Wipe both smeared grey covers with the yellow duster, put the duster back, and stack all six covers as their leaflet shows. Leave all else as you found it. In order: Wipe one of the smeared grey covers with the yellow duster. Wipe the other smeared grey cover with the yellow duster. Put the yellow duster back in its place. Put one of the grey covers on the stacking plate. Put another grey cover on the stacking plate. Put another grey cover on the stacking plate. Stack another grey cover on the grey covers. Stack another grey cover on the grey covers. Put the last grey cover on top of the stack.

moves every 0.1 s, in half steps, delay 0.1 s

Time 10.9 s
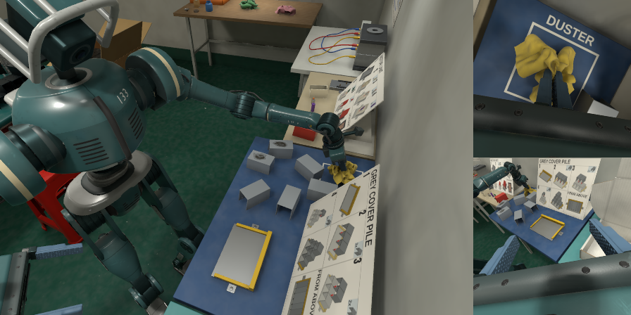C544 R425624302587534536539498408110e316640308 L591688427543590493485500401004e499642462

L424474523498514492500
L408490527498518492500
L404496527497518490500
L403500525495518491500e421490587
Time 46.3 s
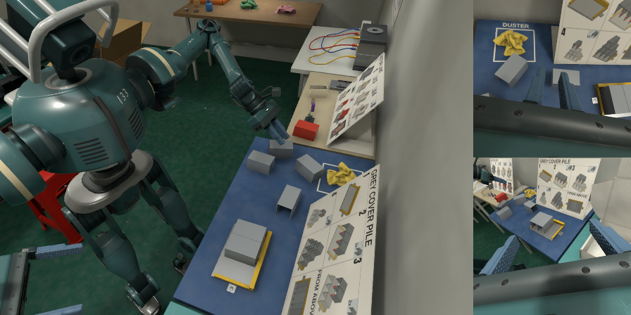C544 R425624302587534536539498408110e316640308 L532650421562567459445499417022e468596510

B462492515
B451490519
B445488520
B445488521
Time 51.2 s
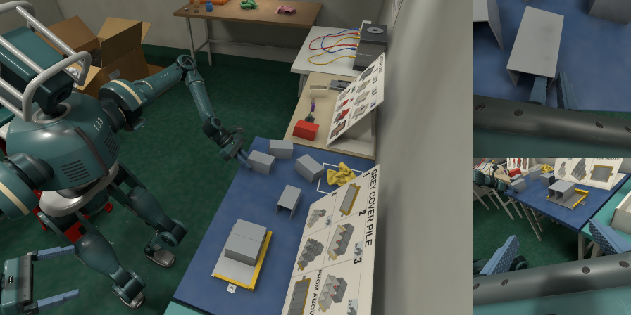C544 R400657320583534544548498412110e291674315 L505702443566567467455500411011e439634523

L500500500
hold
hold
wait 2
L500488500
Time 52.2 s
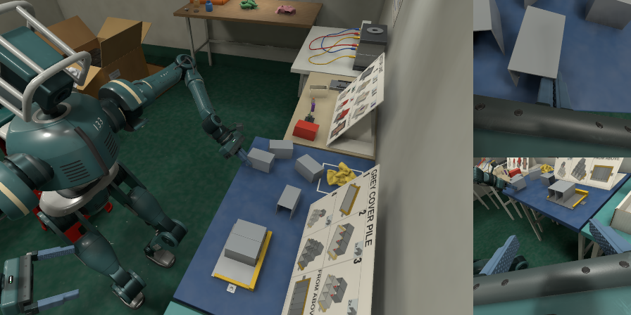C544 R400657320583534544548498412110e291674315 L505698443566567467455500411002e438634524

L487476434
L484476414499498498500
L479474403497498499500
L479472397498496501500
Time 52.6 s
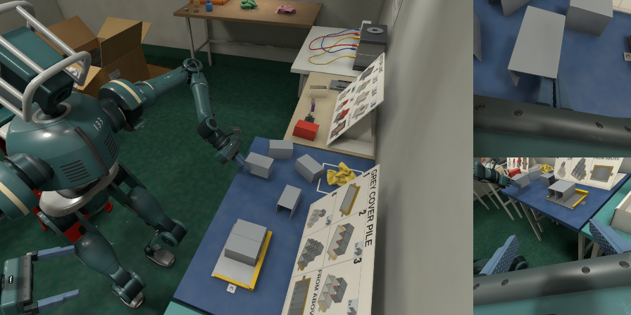C544 R400657320583534544548498412110e291674315 L502692428567567468456500410002e447636518

L479472397e579510411
L478472399500498500500e574502403
L478472401499498498500
L478472399500496500500
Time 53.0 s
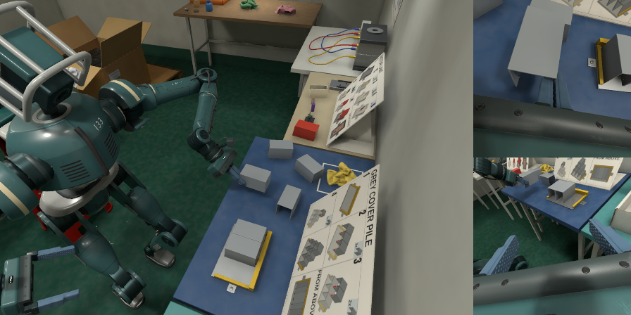C544 R400657320583534544548498412110e291674315 L498687407567567469458500409002e463638500

L479474397498496501500
L479478397
L477484397500498500500e529496381
L477488397
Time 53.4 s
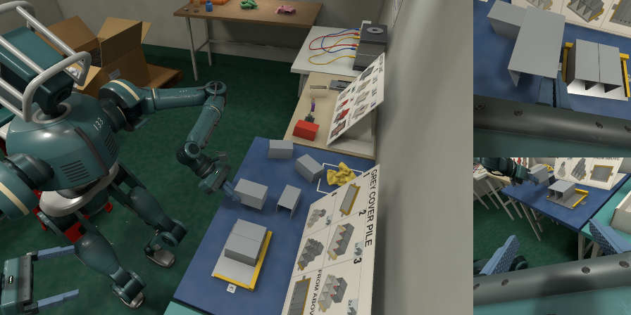C544 R400657320583534544548498412110e291674315 L494682385568567470460500408002e474640477

L477492397500498500500
L477500397498496501500
L477506397
L476510395499498498500
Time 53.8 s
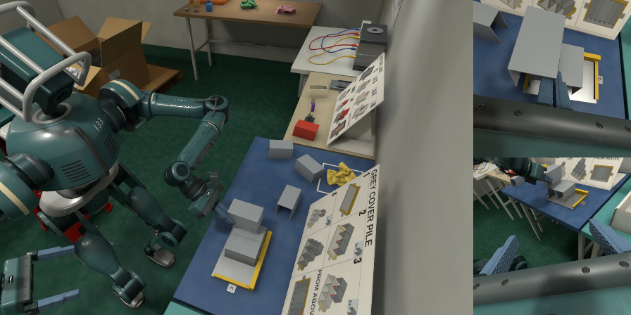C544 R400657320583534544548498412110e291674315 L489681363569567472463500407002e476640452

L478510399499498498500e474506396
L479510403500498500500e469504405
L482508415500498500500e467504416
L487508439e473500437
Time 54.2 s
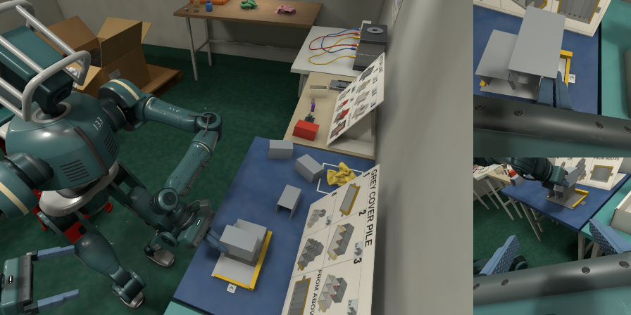C544 R400657320583534544548498412110e291673315 L485683342569567474465500406002e471642430

L492504462e484498465
L498500484e492502486
hold
hold
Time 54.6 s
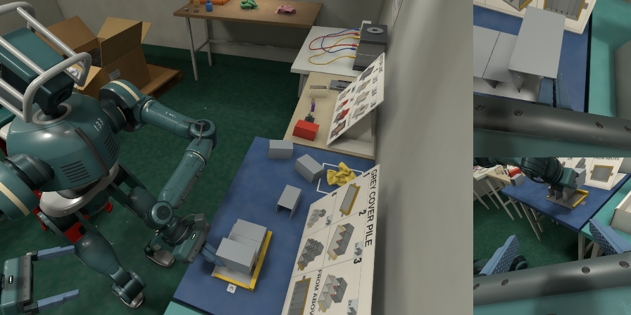C544 R400657320583534544548498412110e291674315 L483683335569567474465500406002e467642421

hold
L500502500
hold
hold
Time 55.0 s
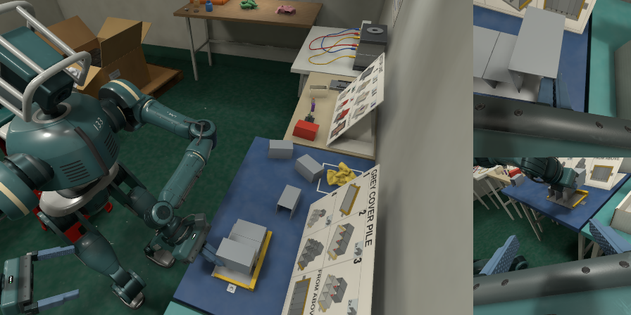C544 R400657320583534544548498412110e291674315 L483684335569567474465500406002e467642421

L502500499
hold
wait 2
L498508501
L496518501
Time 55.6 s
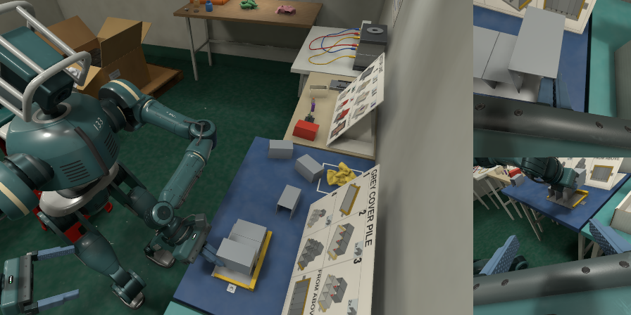C544 R400657320583534544548498412110e291674315 L483684335569567474465500406002e467642421

L493534505
L491544506
L497548508
L502546506
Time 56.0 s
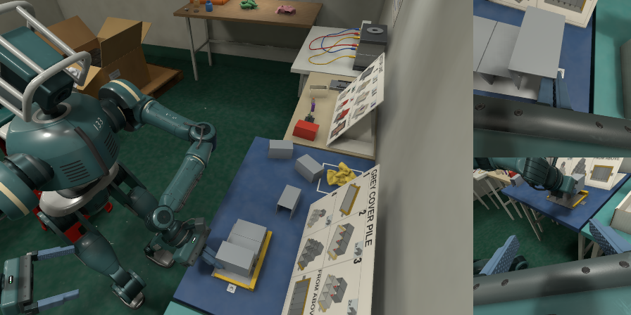C544 R400657320583534544548498412110e291674315 L482690336570567474465500406002e467646421

L506540504
L504532500
L504526499
L503518497
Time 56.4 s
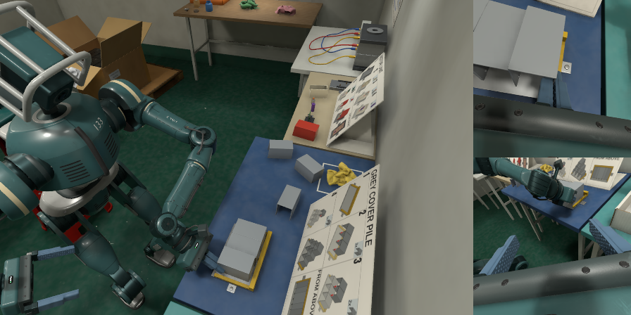C544 R400657320583534544548498412110e291674315 L483699336569567474465500406002e466650422

L501510497
hold
hold
L500500500500500500500
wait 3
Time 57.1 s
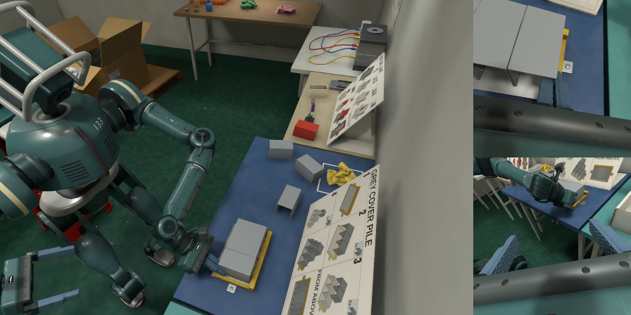C544 R400657320583534544548498412110e291674315 L483700336570567474465500406002e465651421

L500502500500500500515
hold
hold
hold
L496496501
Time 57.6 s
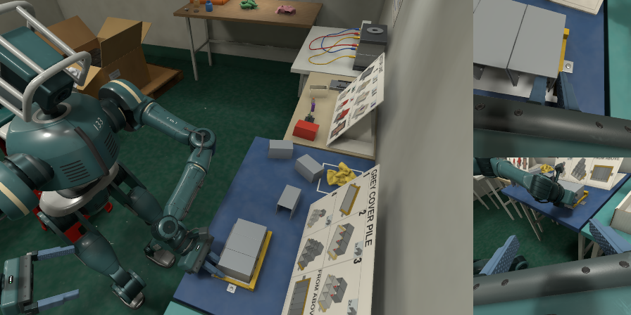C544 R400657320583534544548498412110e291674315 L483701336570567474465500406017e465651421

L488490503501500502500
L476480509
L461464515
L456454519498500501540
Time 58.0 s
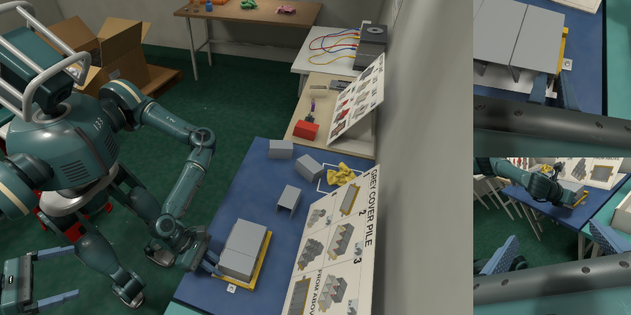C544 R400657320583534544548498412110e291674315 L481699337569567474465500406017e466650421

L468458523498500501540
L493468531500500500540e515464518
L526478544502502499540e528454543
L553480559500504500540
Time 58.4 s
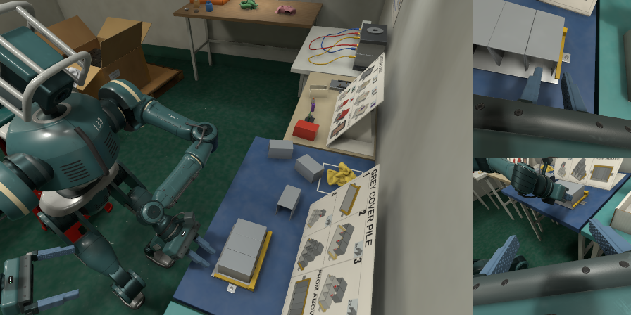C544 R400657320583534544548498412110e291674315 L474690342569567473465499407035e468646424

L568482570501504502540
L576480578501502502540
L576484580501502502540
L576490580500504500539e513480600
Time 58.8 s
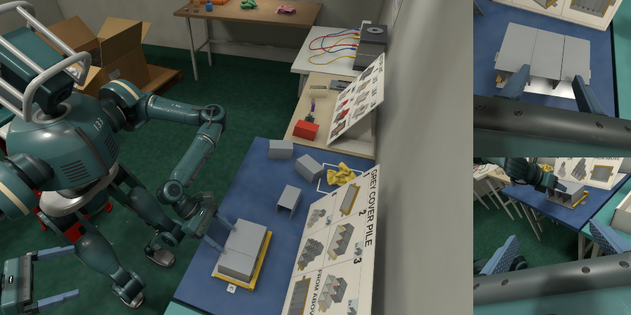C544 R400657320583534544548498412110e291674315 L487686356568568472462499407071e475640442

L579494581502504499500e506484603
L579498581502504499500e499488595
L579504581501504502500
L576506580501504502500
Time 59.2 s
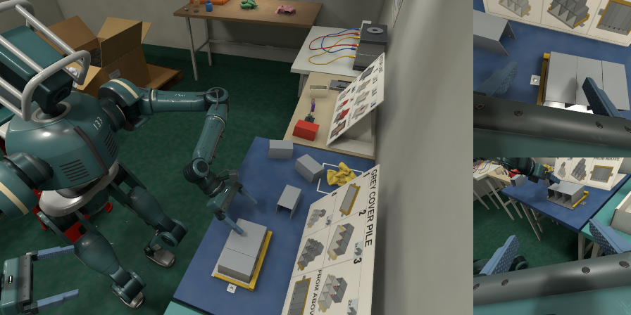C544 R400657320583534544548498412110e291673315 L504684373567568470460500409107e476637463

L577504582
L574506580500502500500
L572506575500504500500
L562504564
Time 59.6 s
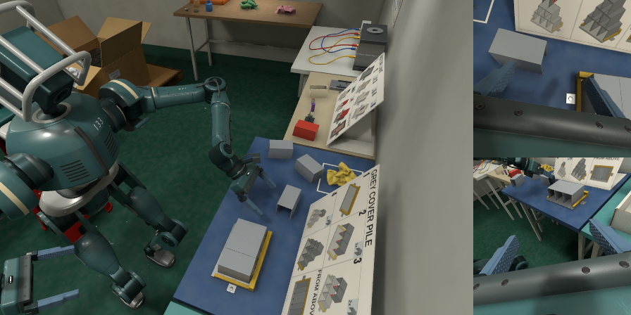C544 R400657320583534544548498412110e291673315 L519686390566569469458499409110e473637481

L543502545
L525500527
L511500511502500499500
L503500503
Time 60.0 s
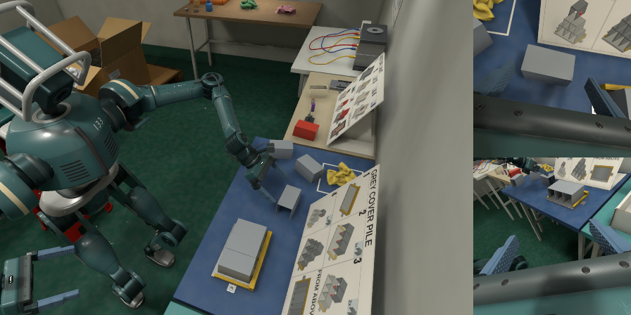C544 R400657320583534544548498412110e291673315 L529686400565569467456499410110e470637488

hold
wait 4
L498498501
hold
hold
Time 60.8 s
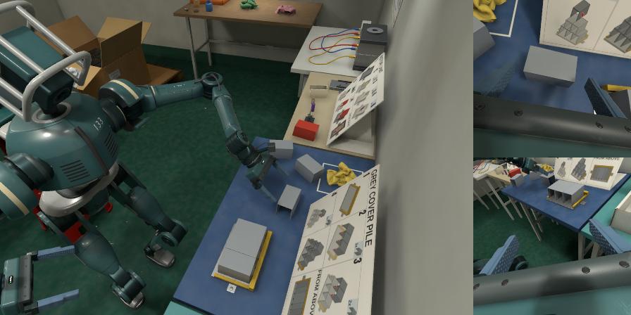C544 R400657320583534544548498412110e291673315 L529686401565569468456500410110e470637488

hold
L507506497
L514512492500502500500
L523524489
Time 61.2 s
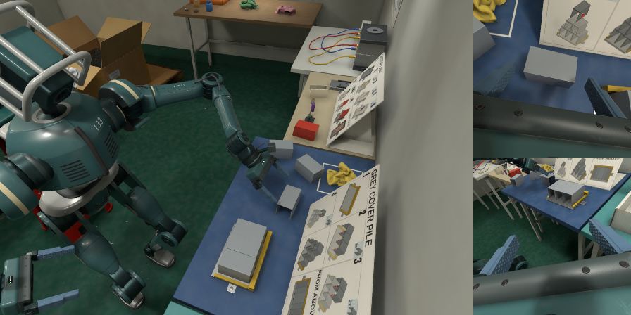C544 R400657320583534544548498412110e291673315 L530687401565569468456500410110e470637488

L529530486500502500500
L531534486
L528530485
L523526487
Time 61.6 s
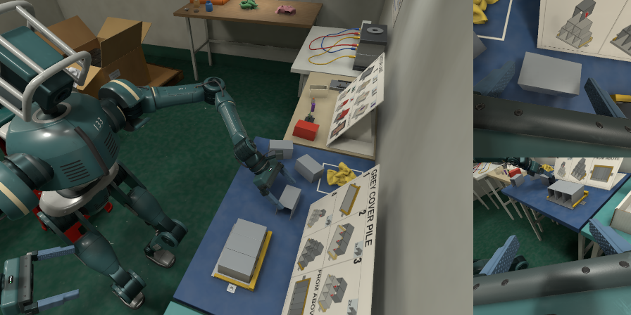C544 R400657320583534544548498412110e291673315 L537693398565569467455500411110e472639484

L516518492500500500476
L509510494
L504504499
hold
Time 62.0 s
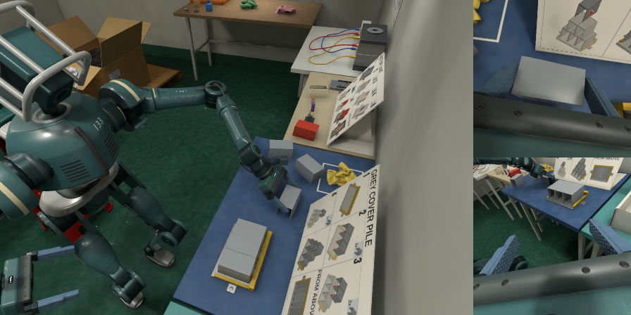C544 R400657320583534544548498412110e291673315 L540696396565569467455500411095e473641480

hold
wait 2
L502488499
L499474498500502500500
L489456487500512500500
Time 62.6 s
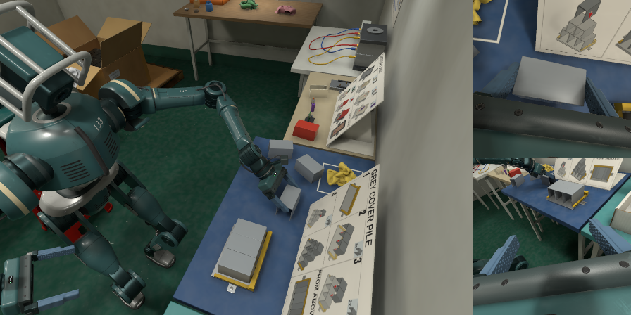C544 R400657320583534544548498412110e291673315 L540695396565569467455500411095e473641480

L476446473500526500500
L460436453500544500500e498468511
L444436440500558500500e499464509
Re499500498 L435440433500566500500e501470502
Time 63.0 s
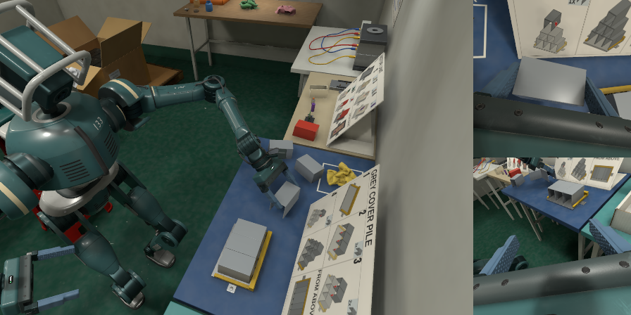C544 R400657320583534544548498412110e291673315 L533683389555569453435500424095e472636482

Re499504498 L429450429500572500500e503482490
L426462426500576500500
L425476428500576500500
L423490429500576500500
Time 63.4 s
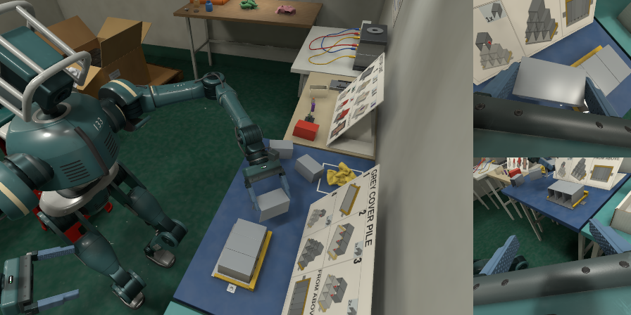C544 R400657320583534544548498412110e291673315 L518673374524569432406500466095e473632480

L422496432498574501500
L427498439498568501500
L434498446500562500500
L452498461500546500500
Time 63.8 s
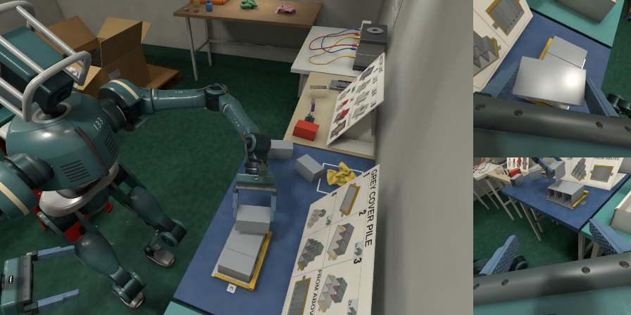C544 R400657320583534544548498412110e291673315 L503672360487568428401500517095e476637468

L472498477500530500500
L488498492
hold
L500500500499500498500
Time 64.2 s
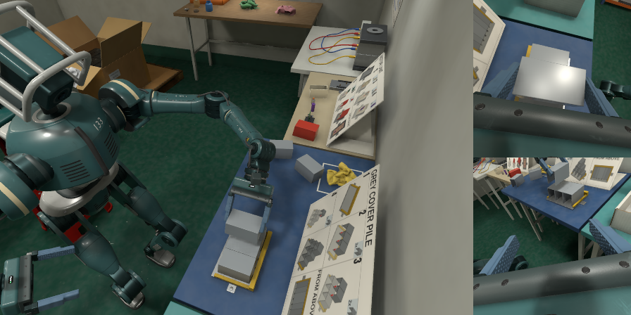C544 R400657320583534544548498412110e291673315 L498672356474568432406500535095e476639459

hold
hold
L500508500
L501518497501500502500
